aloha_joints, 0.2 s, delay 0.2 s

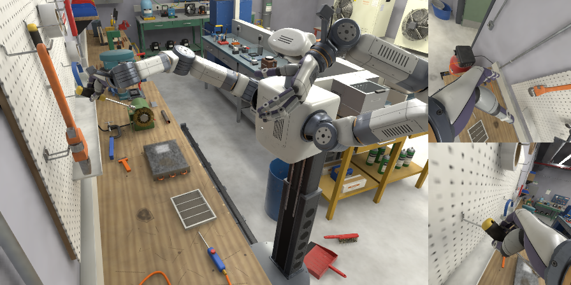R joints 119 25 -110 65 48 -103 117, 721 -343 1468, 47 -37 -80, 0 -91 42, 22, tips 15 27 123, 18 65 125, 3 63 125, -13 58 121, -27 59 109. L joints 21 128 36 118 -65 70 -36, 406 244 1624, 71 -61 -36, -45 -78 43, 96, tips 15 12 123, 21 -106 124, 4 -106 125, -13 -107 122, -28 -104 102. Torso joints 884. Base. Camera 811 735 1891, -41 -73 -55, -87 50 -1
[0.358, 2.231, 0.622, 2.058, -1.141, 1.226, -0.620, 1.00, 0.015, 0.012, 0.123, 0.021, -0.106, 0.124, 0.004, -0.106, 0.125, -0.013, -0.107, 0.122, -0.028, -0.104, 0.102, 2.083, 0.437, -1.917, 1.128, 0.845, -1.804, 2.047, 0.23, 0.015, 0.027, 0.123, 0.018, 0.065, 0.125, 0.003, 0.063, 0.125, -0.013, 0.058, 0.121, -0.027, 0.059, 0.109, 0.884, 0.000, 0.000, 0.000]

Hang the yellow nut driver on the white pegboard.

[0.360, 2.227, 0.620, 2.058, -1.142, 1.227, -0.621, 1.00, 0.015, 0.012, 0.123, 0.021, -0.106, 0.124, 0.004, -0.106, 0.125, -0.013, -0.107, 0.122, -0.028, -0.104, 0.102, 2.072, 0.447, -1.920, 1.156, 0.816, -1.798, 2.100, 0.07, 0.016, 0.066, 0.105, 0.020, 0.038, 0.114, 0.005, 0.052, 0.120, -0.012, 0.054, 0.119, -0.027, 0.059, 0.108, 0.884, 0.000, 0.000, 0.000]
